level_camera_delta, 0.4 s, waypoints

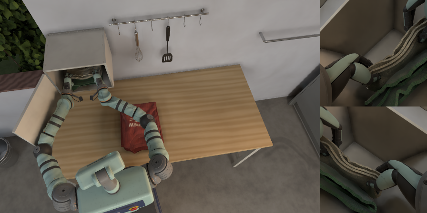R -412 1153 836, -40 50 77, -8 -86 51, 5, tips 14 31 104, 17 49 106, 4 48 105. L -550 1153 814, -3 52 86, 8 86 -51, 5, tips 14 -31 104, 18 -48 105, 2 -49 105. Base. Camera 2335, 0 89 46, 100 0 0

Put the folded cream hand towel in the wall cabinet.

R501500500500500500495t504535480i499475487m500488493 L500500500500500500495t504466481i498523487m502511494 B500500500
